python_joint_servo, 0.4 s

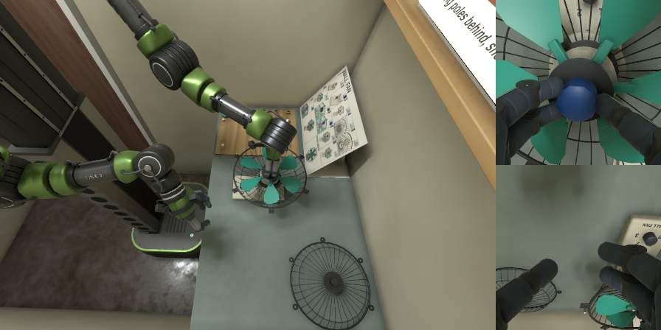R joints -10 -27 125 -40 -79 -83, 375 -240 224, 34 7 -94, -21 98 0, 34, tips 0 -26 146, 12 25 146, -12 25 147. L joints -32 36 49 -29 -99 -64, 581 -52 190, -2 -14 -99, 10 99 -14, 24, tips 0 21 145, 12 -20 146, -12 -20 146. Torso joints 834. Base. Camera 508 -451 877, -1 51 -86, 100 3 0
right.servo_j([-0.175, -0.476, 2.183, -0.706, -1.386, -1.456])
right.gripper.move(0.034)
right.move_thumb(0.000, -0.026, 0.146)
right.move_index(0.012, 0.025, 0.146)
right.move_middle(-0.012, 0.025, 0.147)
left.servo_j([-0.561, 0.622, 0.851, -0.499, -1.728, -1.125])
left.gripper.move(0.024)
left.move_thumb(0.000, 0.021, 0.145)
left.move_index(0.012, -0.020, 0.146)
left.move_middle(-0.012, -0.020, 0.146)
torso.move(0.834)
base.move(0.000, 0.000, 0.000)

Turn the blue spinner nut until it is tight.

right.servo_j([-0.175, -0.478, 2.185, -0.707, -1.385, -1.455])
right.move_thumb(0.000, -0.027, 0.145)
left.servo_j([-0.564, 0.471, 1.102, -0.505, -1.283, -2.038])
left.gripper.move(0.009)
left.move_thumb(0.000, 0.006, 0.139)
left.move_index(0.012, -0.008, 0.143)
left.move_middle(-0.012, -0.009, 0.142)
